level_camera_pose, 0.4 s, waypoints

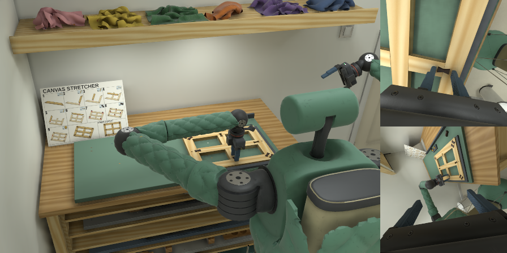R 652 807 1592, -84 50 -19, 51 86 3, 110. L 220 1106 1441, 0 100 -1, 25 -1 -97, 37. Base. Camera 1168, 0 55 84, 100 0 0
R663702648416550481551586503110 L555777610500600499525499403037 B500500500

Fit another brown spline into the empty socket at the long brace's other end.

L557766624500600499510499400040
